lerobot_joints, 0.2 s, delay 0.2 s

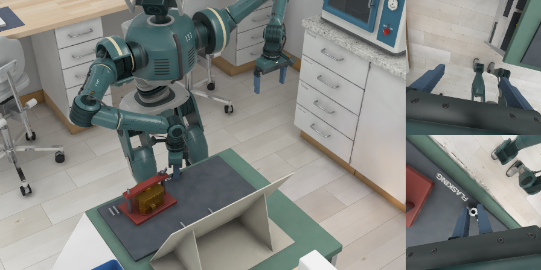R joints 93 44 -114 116 -97 69 16, 386 -174 28, -1 0 -100, -83 56 1, 16. L joints -27 131 35 120 122 -73 47, 370 254 237, 0 0 -100, 0 -100 0, 110. Torso joints 415. Base. Camera 1635 -905 1297, -66 45 -61, 57 82 -1
{"right_j1.pos": 93.3, "right_j2.pos": 44.5, "right_j3.pos": -114.4, "right_j4.pos": 115.8, "right_j5.pos": -97.2, "right_j6.pos": 69.4, "right_j7.pos": 16.2, "right_grip.pos": 15, "left_j1.pos": -27.0, "left_j2.pos": 130.9, "left_j3.pos": 34.6, "left_j4.pos": 120.5, "left_j5.pos": 122.0, "left_j6.pos": -73.1, "left_j7.pos": 47.4, "left_grip.pos": 100, "t1.pos": 415.2, "forward.pos": 0.0, "left.pos": 0.0, "turn_left.pos": 0.0}

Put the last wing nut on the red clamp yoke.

{"right_j1.pos": 94.2, "right_j2.pos": 44.8, "right_j3.pos": -113.9, "right_j4.pos": 116.3, "right_j5.pos": -96.3, "right_j6.pos": 70.2, "right_j7.pos": 16.1, "right_grip.pos": 0, "left_j1.pos": -27.0, "left_j2.pos": 130.9, "left_j3.pos": 34.6, "left_j4.pos": 120.5, "left_j5.pos": 121.9, "left_j6.pos": -73.1, "left_j7.pos": 47.4, "left_grip.pos": 100, "t1.pos": 415.2, "forward.pos": 0.0, "left.pos": -0.2, "turn_left.pos": 0.0}
